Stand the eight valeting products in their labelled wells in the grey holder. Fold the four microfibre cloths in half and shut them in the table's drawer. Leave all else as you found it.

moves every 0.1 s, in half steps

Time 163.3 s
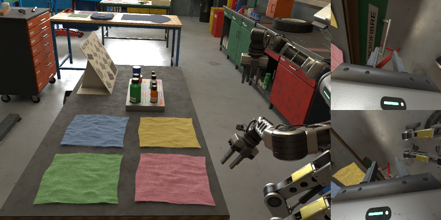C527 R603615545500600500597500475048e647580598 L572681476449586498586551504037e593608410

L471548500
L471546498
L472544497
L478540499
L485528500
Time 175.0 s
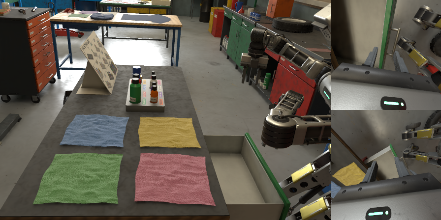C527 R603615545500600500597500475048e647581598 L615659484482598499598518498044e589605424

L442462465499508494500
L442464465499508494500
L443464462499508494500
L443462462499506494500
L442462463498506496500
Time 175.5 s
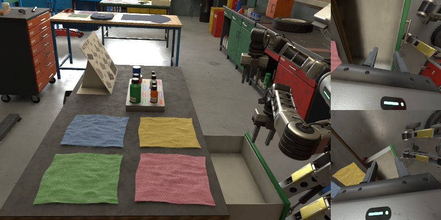C527 R603615544500600500597500475048e647581598 L599649474488599500599512491044e595600404

L442462465498508496500
L444464464499508494500
L443462462499508494500
L442462463498508495500
L442462465499508494500
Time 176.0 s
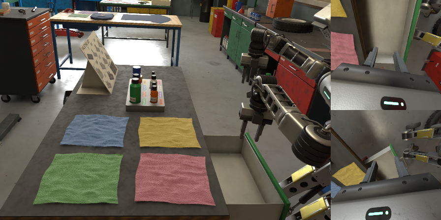C527 R603615545500600500597500475048e647581598 L584638464494600500598506483044e600597394

L444462464499508494500
L443462462500506496500
L447466465498506496500e505482496
L453470469498506496500
L466476478498506496500
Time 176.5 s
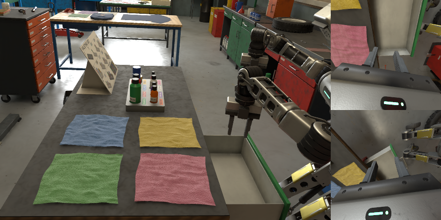C527 R603615544500600500597500475048e647580598 L571630455499600500597501478044e602593392

L479486488
L489494496
hold
L500500500500500500500
hold
B500500501
B502500508
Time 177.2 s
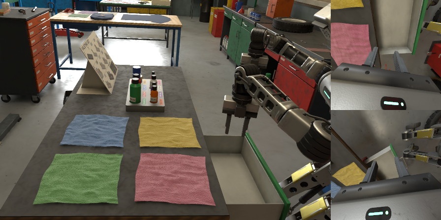C527 R603615544500600500597500476048e647580598 L568628453500600500597500476044e601593393

B505500522
L499500498 B509500537
B512501551
R499500498 L499500498 B514501561
R498500496 B515501568
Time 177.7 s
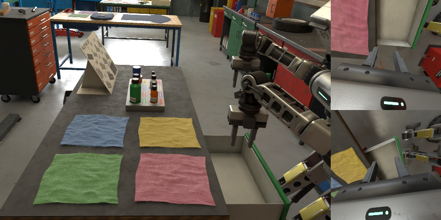C527 R588615529500600500600500493048e625580592 L570628433500600500600500494044e611593381

L501500497 B516501570
B516501569
B515501565
B513501557
L501500502 B510500546
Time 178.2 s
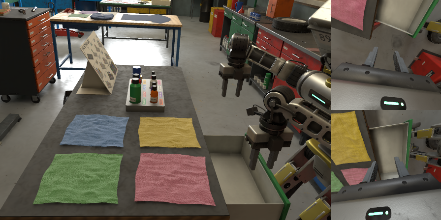C527 R573615506500600500599500515048e592580573 L577628409500600500599500516044e631593366

R501500502 L499500503 B507500532
B504500516
R500500504 L499500503
B503500496
B505500494
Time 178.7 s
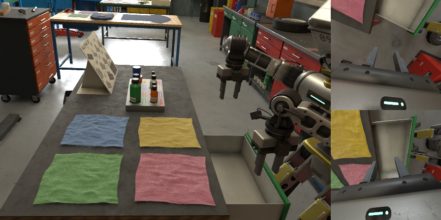C527 R570615501500600500598500521048e585580568 L579628403500600500598500522044e636593364

R499500498 B508500493
B509500492
B509500492
B507500494
B504500497
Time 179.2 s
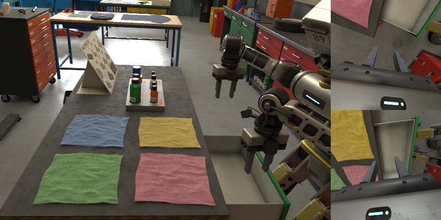C527 R566615502500600500598500518048e583580570 L572628405500600500598500519044e628593364

hold
hold
B500500499
B501500499
B502500499
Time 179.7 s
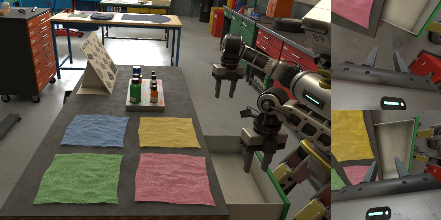C527 R566615503500600500598500518048e583580570 L571628405500600500598500519044e627593364

B502500498
B502500498
B502500498
B503500498
B503500497
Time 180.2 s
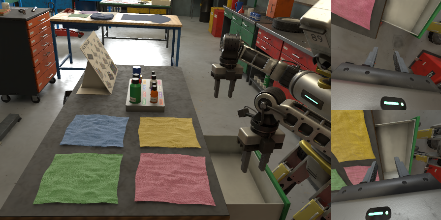C527 R565615503500600500598500517048e582580570 L570628406500600500598500518044e625593364

B503500497
B504500497
B504500496
B504500496
B504500496
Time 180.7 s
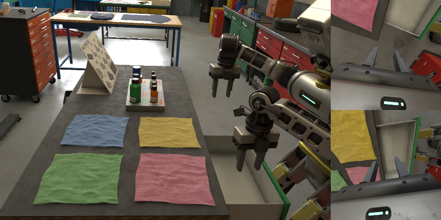C527 R563615504500600500599500516048e582580571 L567628407500600500599500517044e622593364

B505500496
B505500496
B505500495
B505500495
L498500501 B506500495
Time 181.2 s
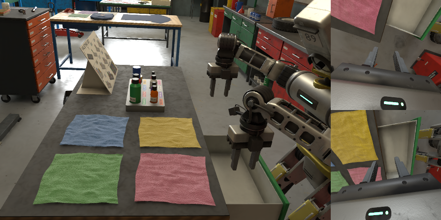C527 R561615505500600500599500514048e581580572 L563628408500600500599500515044e617593364

B506499495
B506499495
B505499495
hold
hold
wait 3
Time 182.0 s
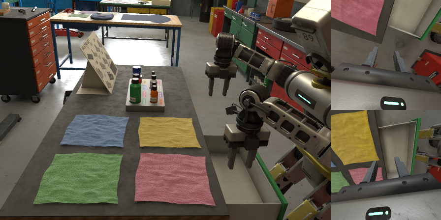C527 R560615506500600500599500514048e580580572 L561628409500600500599500514044e615593365

hold
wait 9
B499500501
B497500502
B495500504
B495500505
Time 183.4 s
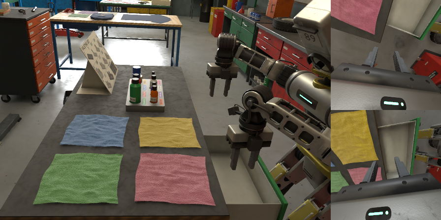C527 R561615505500600500599500514048e581580572 L563628408500600500599500515044e617593365

hold
R500504500 L500504500 B502500498
R499516503e501516502 L498516501e498514501
R499532503e501532502 L496532502e498532501
R500544500e500542500 L500544500e500542500
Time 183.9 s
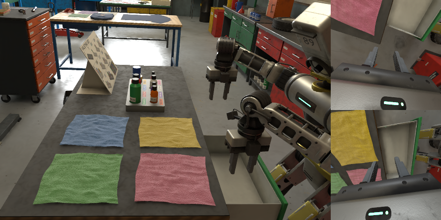C527 R561620506500600500599500514048e581584572 L563633408500600500599500515044e617596365

R501552497e498546501 L502552499e503546497
R499546498e498542501 L501544497e502542499
R500538500e500536500 L500536500e500538500
R500534500e500536500 L500534500e500536500
R500534500e500536500 L500536500e500536500
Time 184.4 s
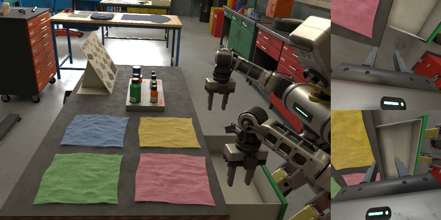C527 R561632506500600500599500514048e580595572 L563644408500600500599500515044e617608364

R500534500e500536500 L500536500e500534500
R500534500e500534500 L500536500e500536500
R500534500e500534500 L500534500e500534500
R500528500e501532497 L500526500e500530500
R500514500e501522497 L500514500e499522503
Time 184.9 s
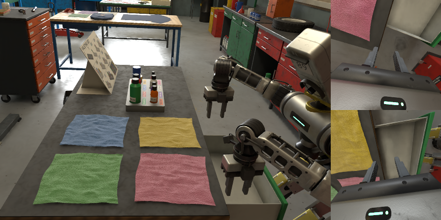C527 R561640506500600500599500514048e580604572 L563653408500600500599500515044e617617364

hold
hold
hold
hold
hold
B503500492
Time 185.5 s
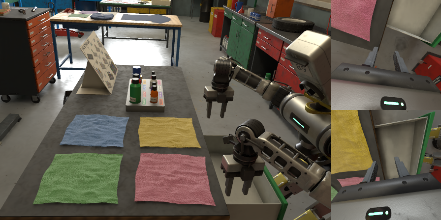C527 R561640506500600500599500514048e580605572 L563653408500600500599500515044e617618365

B509500477
L499500503 B513500466
R499502503 B512500467
B507500481
R501500497 L501500497
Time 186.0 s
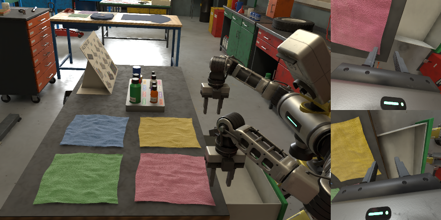C527 R558640515500600500600500505048e584605579 L551653417500600500600500506044e601618369

hold
hold
hold
hold
R494502492498500501503 L496500500500500500506
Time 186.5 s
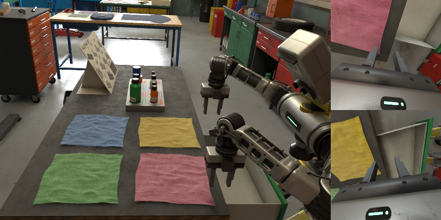C527 R559640514500600500600500505048e584605578 L552653417500600500600500506044e602618369

R487504482496500500500 L491500500
R475508465493502499500 L482500499500502500500
R466510449491502500500 L474502501
R460512439489502500503 L465502500500502500500
R455514435489502500503 L459500501500504500500
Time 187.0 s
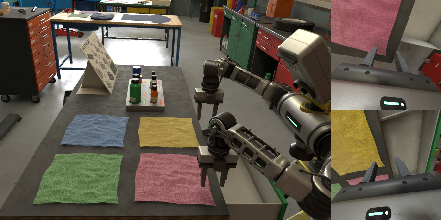C527 R550643502501600492600500504051e579607571 L545653417500600500600500504050e598618371

R454514433487504501500 L456500500500504500500
R454514433487504499500 L453502499500504500500
R454514433487502499500 L453502499500504500500
R454514433487502501500 L453500499
R454514433486502502500 L456502500501504502500
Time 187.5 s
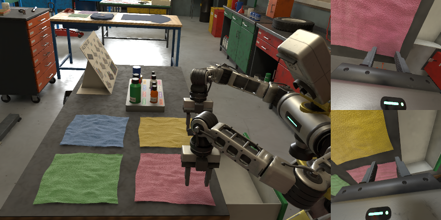C527 R538647483501598480600500501051e572610556 L532653417501600500600499501050e591617379

R455512435486502502500 L459502501
R456514436487504501500 L462506499498502501500
R457514438489504500500 L469508499498502501500
R461516447489502500500 L476512500
R468518458 L479514498
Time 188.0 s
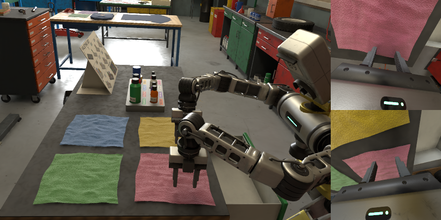C527 R526651467500595470600500499051e569613541 L524655417500600500600500499050e587618385

R473520470496500502500 L480516500
R479522479 L482516499
R480522485 L482516499
R480522485 L484514498
R482522484 L484514498
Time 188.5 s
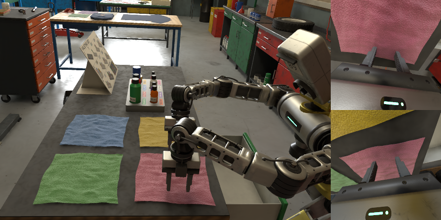C527 R520657462500595469600500499051e568616532 L519659416500600500600500499050e584619389

R483522486 L484514498
R483522486 L487514499
R485520487 L489510500
R489512490 L491506500
R493508494 L496504500
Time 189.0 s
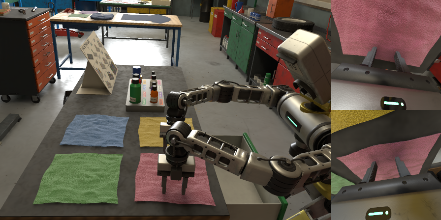C527 R516661459499595469600500499051e569619525 L516662416500600500600500499050e583620392

hold
hold
hold
R498500501 L500500500
R498502501 L500502500
R500504500 L500504500
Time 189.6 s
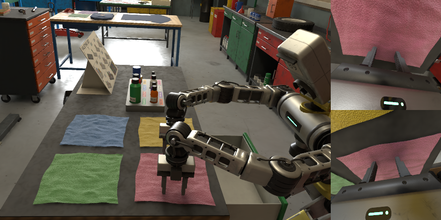C527 R516662459499595469600500499051e569619524 L516663416500600500600500499050e583620392

R500506500 L500506500
R500508500 L502508499e501496497
R500508500 L502508499
R500508500 L503506501
R500506500 L501506502
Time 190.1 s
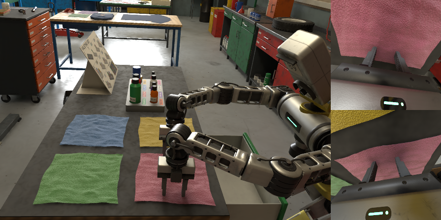C527 R516664458499595469600500499051e569620524 L516664416500600500600500499050e583620391

L500506500
R500502500 L500504500
hold
hold
R500500500500500500497
R500500500500500500509
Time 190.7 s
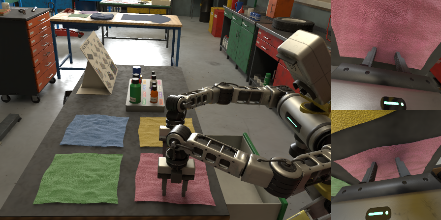C527 R516664459499595469600500499051e569621524 L516665416500600500600500499050e583621391

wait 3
R500502500 L500504500
R500504500 L500506500
hold
hold
R500504500499500498497 L500506500500500500497
hold
R500504500500500500497
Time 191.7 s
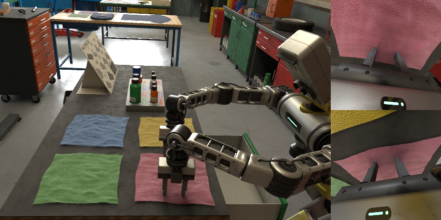C527 R516664459500595469600500499047e569621524 L516665416500600500600500499048e583621391

L500506500500500500497
R500504500502500499497
L499506498502500499497
R499504498500500500497
L497506499500500500497
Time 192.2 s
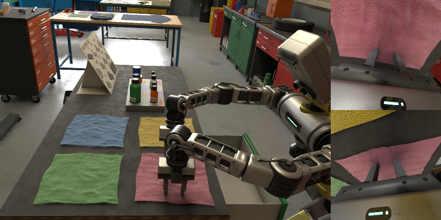C527 R516664459500595469600500499039e569621524 L516665416500600500600500499042e583621391

R500504500500500500497
L500506500500500500497
R498504501500500500497
L500506500500500500497
R499504498500500500497
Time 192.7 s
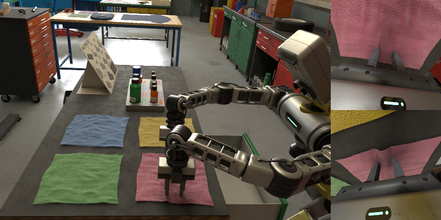C527 R516664459499595469600500499033e569621525 L516665416500600500600500499034e583621391

L497506499500500500497
R500504500500500500497
L499506498500500500497
R497504499502500499497
L499506498500500500497
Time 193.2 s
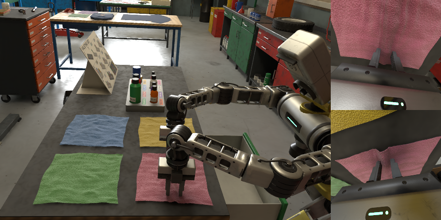C527 R516664459500595469600500499025e569621524 L516665416500600500600500499029e583621391

R500504500500500500497
L497506499500500500497
R498504501500500500497
L500506500500500500497
R499504498500500500497
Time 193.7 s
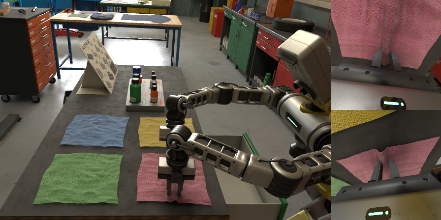C527 R516664459499595469600500499019e569621525 L516665416500600500600500499022e583621391

L497506499500500500497
R498504501500500500497
L500506500500500500497
R500504500500500500497
L499506498500500500497
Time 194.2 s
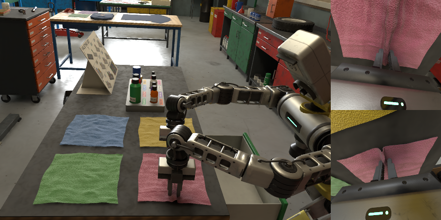C527 R516664459499595469600500499011e569621525 L516665416500600500600500499016e583621391

R497504499502500499497
L497506499500500500497
R500504500500500500497
L498506501500500500497
R500504500
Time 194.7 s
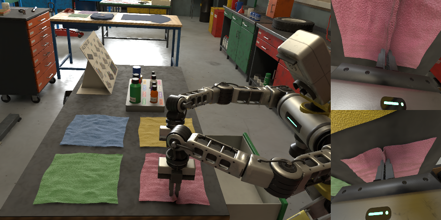C527 R516664459499595469600500499002e569621525 L516665416500600500600500499006e583621391

L499506498500500500497
hold
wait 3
R500500500 L500500500
R500492500 L502494499
R502478499 L502480499
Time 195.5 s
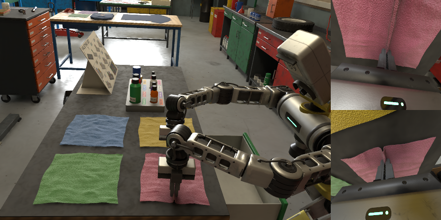C527 R516664459500595469600500499002e569621525 L516665416500600500600500498002e583621391

R504466500 L504466500
R507460501 L504458500
R504458500 L504456500
R504456500 L507454501
R509458500 L510456502
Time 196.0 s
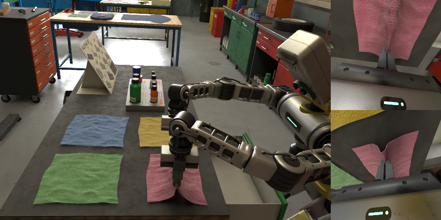C527 R518652459499595469600500499002e570615524 L518653416500600500600500498002e583616391

R512456503 L512456503
R518456505 L518456505
R522456505 L522456505e509474491
R525456506 L527456506e514468487
R527456507 L527456507e517464488
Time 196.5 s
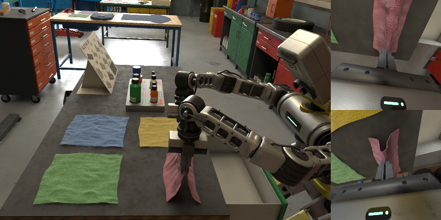C527 R523640460499595469600500499002e570609528 L524640418500600500600500499002e586609390

R527458507 L528456509e515464493
R528458509 L529458511e516466493
R529462511 L531464515e516468493
R533474520 L534476522e518468492
R537486529 L538488531499498498500e520472491
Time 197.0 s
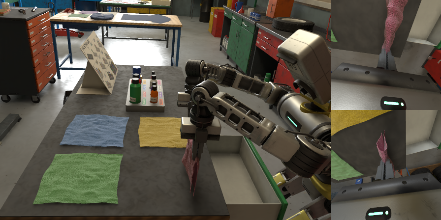C527 R531631463499595469600500499002e571604535 L531632421500600500600500499002e590600387

R539494537500498500500 L541496538e516476493
R540500541 L545500541500498500500e512484492
R541504543501498497500 L545504541e511492491
R544504544e510500561 L544504544502498499500
R544504544500498500500 L544504544
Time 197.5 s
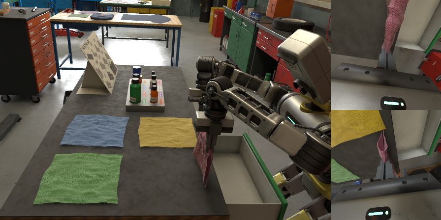C527 R542631474500595469600500500002e572604551 L543632432500600500600500501002e594596385

R542504545500496500500 L544504544500498500500
R542504545 L546504543500498500500
R542504545 L546504543500498500500
R544504544500498500500 L544502544
R543504542 L543502542502498499500
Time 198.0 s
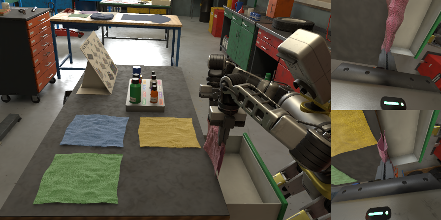C527 R555632487500595469600501502002e577606566 L557633445499600500600501502002e594595386

R540504539 L542504540501498497500
R536502536501498497500 L538504536499498498500e499486513
R526502528 L528502527
R515502518500498500500 L516500517
R507502506
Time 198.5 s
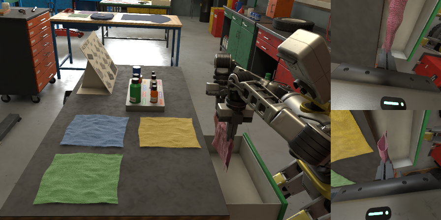C527 R562633494501595469600500504002e581608575 L564633452500600499600500504002e594592388

hold
L500500500
hold
hold
hold
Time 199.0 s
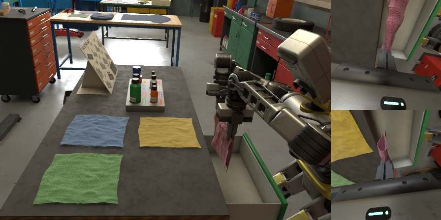C527 R562633494501595469600500504002e581608575 L564633453500600500600500504002e594592389

hold
R500506500 L500508500501500502500
R498516501501500502500 L500520500
R498534501500500504500 L500534500500500504500
R498548501498500505500 L499548498501498506500
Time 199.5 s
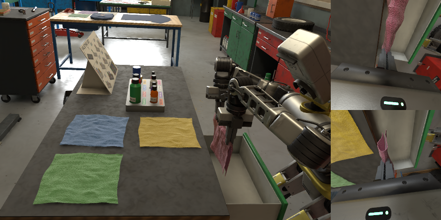C527 R562637494500595469600502504002e581610576 L564638453498600500600502503002e594594388

R498558501499500507500 L497556499501498508500
R496560502501500506500 L497560499501500508500
R496560502499500507500 L496560500500500509500e497518493
R494560501500500509500 L494560501499500507500e496516495
R494558501500500509500 L494558501500500509500e494520496
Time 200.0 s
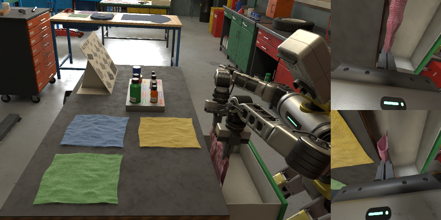C527 R561653495493595468600508504002e582618580 L563654453491600500600509504002e592600385

R494558501500500509500 L493558499500500509500e493524494
R494558501500500509500 L493558499500500509500e494520496
R494556501500500509500 L494556501500500509500
R497550499499500507500 L498550501501500506500
R504544500500500504500e503512503 L504544500500500504500
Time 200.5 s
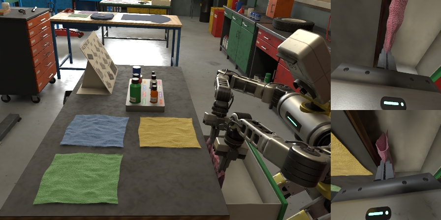C527 R560668495486594468599516504002e583625582 L562669453484599500599516504002e591606384

R512536501 L511536500
R516528502500500500500 L518528501500500500500
R521524502499500498500 L521522502501500497500e497502499
R522524501501500497500 L522524501500500496500
R522522501500500496500 L522522501500500496500
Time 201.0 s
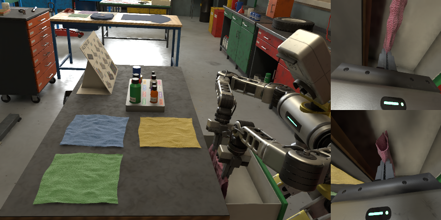C527 R565677495487594468599515504002e584627583 L567678453485599500599515504002e590609384

R522524501500500496500 L524524500500500496500
R523522503500500496500 L524522500500500496500
R525522502500500496500 L525522502500500496500
R525522502500500496500 L523522503500500496500
R524522500500500496500 L522522501500500496500
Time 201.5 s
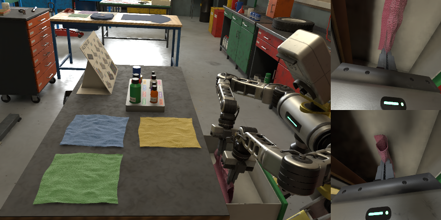C527 R571682495491594468599511504002e585630584 L573683453488599500599512504002e589612384

R522522501500500496500 L524522500500500496500
R522522501500500496500 L522522501500500496500
R523522503500500496500 L523522503500500496500
R522522501502500495500 L523522503500500496500
R521520502502500495500 L522520501500500496500
